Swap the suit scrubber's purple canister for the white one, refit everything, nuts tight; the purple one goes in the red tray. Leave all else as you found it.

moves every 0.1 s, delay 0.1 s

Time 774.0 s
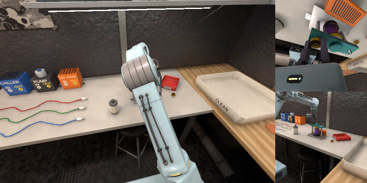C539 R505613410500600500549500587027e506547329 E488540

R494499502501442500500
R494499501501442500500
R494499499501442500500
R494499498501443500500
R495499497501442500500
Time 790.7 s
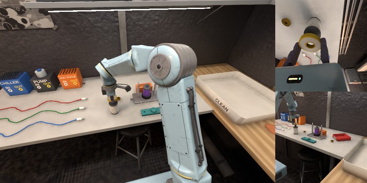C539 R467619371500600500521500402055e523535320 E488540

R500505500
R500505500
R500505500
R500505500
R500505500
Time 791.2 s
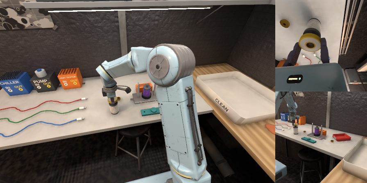C539 R467622371500600500521500402055e523536321 E488540

R500505500
R500505500
R500504500
R500504500
R500505500
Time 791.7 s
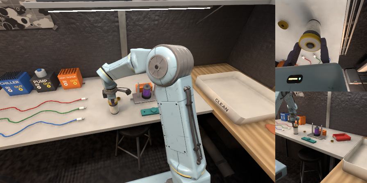C539 R467625371500600500521500402055e522537322 E488540

R500505500
hold
R500500500
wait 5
R500500500500501500512
hold
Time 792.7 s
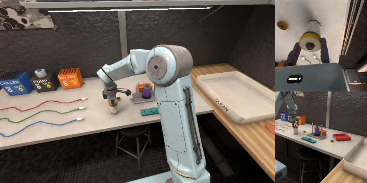C539 R467626371500600500521500402055e522537322 E488540

R500500500500500500500
hold
hold
R500500497
R501496496
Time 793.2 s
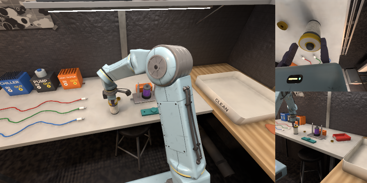C539 R467626370500600500520500402067e522537322 E488540

R501483497
R500476499
R500484500
hold
R500501500
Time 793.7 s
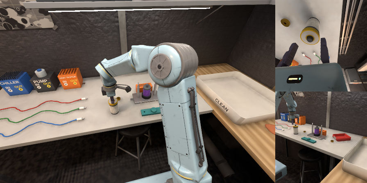C539 R468619370500600500520500402067e523534319 E488540

hold
hold
R506492504500496499462
R514484510501492497500
R528484520502488496500
R539489528502484495500
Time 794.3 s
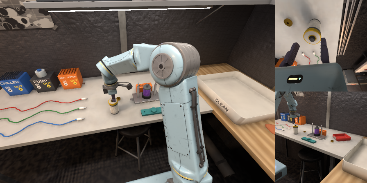C539 R472614373503600501528500404051e526534318 E488540

R547490534502482495500
R548490535502481495500
R549490535503481495500
R549490536504481495500
R549490536504481495500
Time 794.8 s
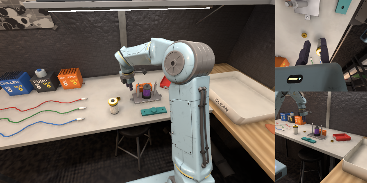C539 R498609392511599508560500420029e536534321 E488540

R547492535504481495500
R542499531505482496500
R533509525505483496500
R520517516503487497500
R509521507502492499500
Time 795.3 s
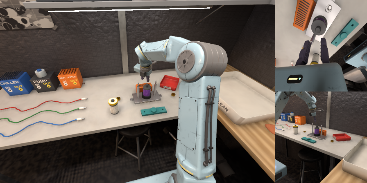C539 R521609408514597520583500444029e544537325 E488540

R502514502
hold
hold
hold
R499508500
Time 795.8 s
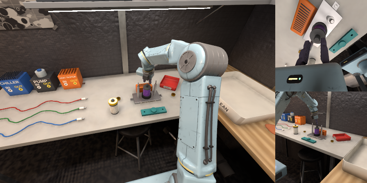C539 R522614409513597522586500449029e545537326 E488540

R498515500
R498517501
R498514501
R499508501
hold
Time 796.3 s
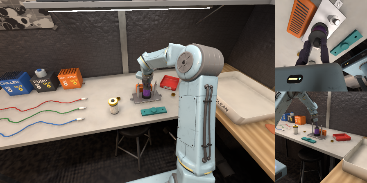C539 R521621409513597522586500448029e544539329 E488540

hold
R500500500500500500484
R499500500
hold
hold
R500500500500500500493
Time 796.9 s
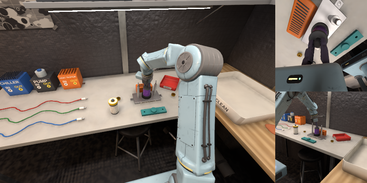C539 R521621409513597522586500448017e544539329 E488540

R500498500
R500490500500500500493
R500479500
R500470500
R500466502
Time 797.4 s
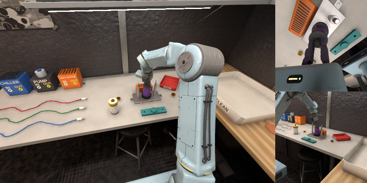C539 R521615409513597522586500449017e544537326 E488540

R498467510500501500500
R496471521500502500500
R496484534500503500500
R500497541501503500500
R515505537501502500500
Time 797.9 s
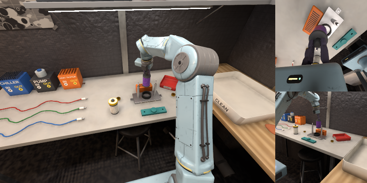C539 R519602421514597521584500446017e541544335 E488540

R531505528500502500500
R543504519500503500500
R546505514501503500500
R548505512501502500500e524509507
R548505512500502500500
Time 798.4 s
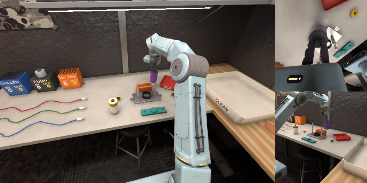C539 R539605433515597521581500442017e549552343 E488540

R547504512500503500500
R547504512
R547505512500502500500
R542506511500502500500
R529510507500502500500
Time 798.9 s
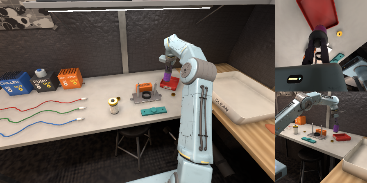C539 R563607439516597520579500439017e558558347 E488540

R516513504
R506509502
hold
hold
hold
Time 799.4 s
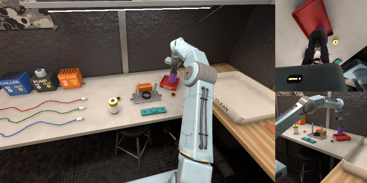C539 R571612441516597520578500437017e561563349 E488540

R500511500
R501522500
R501524500
R501518500
R500514500
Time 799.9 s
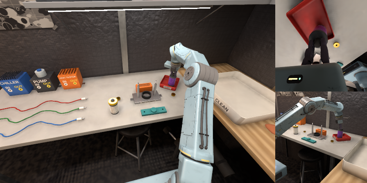C539 R572621441516597520578500437017e563564350 E488540

R500511500
R499505499
hold
R500501500
hold
R500501500500501500512
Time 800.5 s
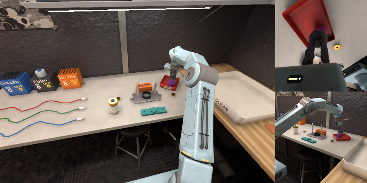C539 R572624441516597520578500437017e563564350 E488540

hold
R500499500
R502498499
R503499498
R502500498
